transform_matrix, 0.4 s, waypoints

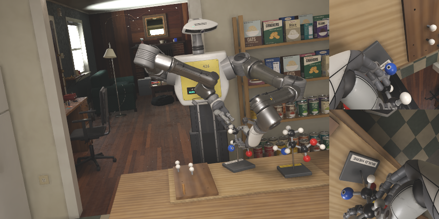R 450 145 206, 80 47 -39, -54 27 -79, 15, tips 16 35 133, 27 68 136, 7 65 135, -11 47 60. L 536 181 180, -87 -50 1, -2 6 100, 33, tips 15 -26 134, 25 -75 135, 7 -75 135, -11 -43 71. Base. Camera 2174 164 648, -97 -18 -19, -16 98 -12
right matrix: 0.264 -0.544 0.796 0.450 -0.843 0.271 0.465 0.145 -0.469 -0.794 -0.387 0.206; gripper: 0.015; thumb: 0.016 0.035 0.133; index: 0.027 0.068 0.136; middle: 0.007 0.065 0.135; ring: -0.011 0.047 0.060
left matrix: 0.498 -0.022 -0.867 0.536 -0.865 0.063 -0.499 0.181 0.065 0.998 0.012 0.180; gripper: 0.033; thumb: 0.015 -0.026 0.134; index: 0.025 -0.075 0.135; middle: 0.007 -0.075 0.135; ring: -0.011 -0.043 0.071
base: 0.000 0.000 0.000

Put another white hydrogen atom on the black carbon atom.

right matrix: 0.265 -0.544 0.796 0.442 -0.842 0.271 0.465 0.140 -0.469 -0.794 -0.386 0.209; gripper: 0.031; thumb: 0.015 0.026 0.133; index: 0.026 0.077 0.135; middle: 0.007 0.077 0.135; ring: -0.011 0.045 0.065
left matrix: 0.516 -0.230 -0.825 0.568 -0.856 -0.093 -0.509 0.139 0.040 0.969 -0.245 0.168; gripper: 0.037; thumb: 0.014 -0.024 0.134; index: 0.025 -0.077 0.135; middle: 0.007 -0.077 0.135; ring: -0.011 -0.043 0.072
